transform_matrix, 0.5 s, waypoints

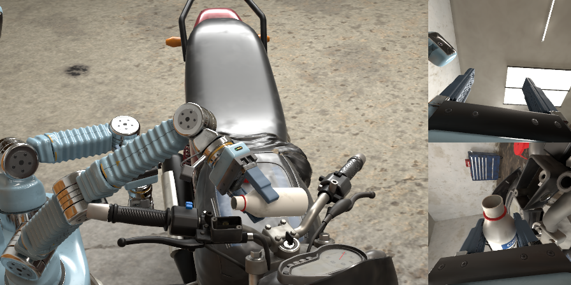R 499 -640 1081, 34 -87 -35, -27 26 -93, 53. L 380 -54 837, 0 0 100, 99 12 0, 94. Camera 82 -1582 1961, 26 77 -58, 95 -31 1
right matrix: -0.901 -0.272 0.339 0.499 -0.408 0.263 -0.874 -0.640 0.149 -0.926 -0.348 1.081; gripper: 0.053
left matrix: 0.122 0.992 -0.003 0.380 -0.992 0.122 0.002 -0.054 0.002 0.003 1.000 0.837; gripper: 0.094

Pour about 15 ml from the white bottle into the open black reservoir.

right matrix: -0.916 -0.184 0.356 0.494 -0.399 0.342 -0.851 -0.640 0.035 -0.922 -0.387 1.075; gripper: 0.047
left matrix: 0.122 0.993 -0.003 0.379 -0.993 0.122 0.003 -0.054 0.004 0.002 1.000 0.837
